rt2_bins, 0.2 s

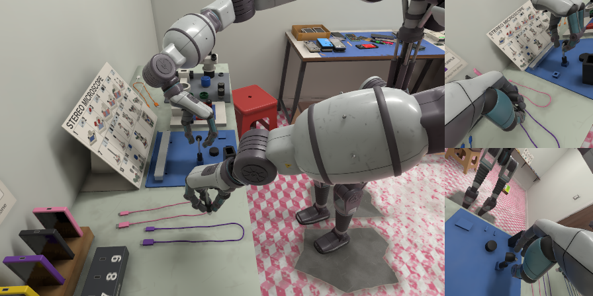R 734 2 912, 11 21 -97, -85 53 2, 30, tips 21 33 153, 33 84 155, 9 84 155. L 777 271 912, 0 0 -100, -78 63 0, 5, tips 22 -44 152, 34 -68 154, 8 -71 153. Base. Camera 882 694 1478, -24 -72 -65, -95 32 -1

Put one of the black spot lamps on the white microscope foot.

0 128 128 106 128 128 128 190 128 128 128 128 128 128 128 128 128 128 128 128 128 128 128 255 128 128 128 128 128 128 128 128 128 128 128 128
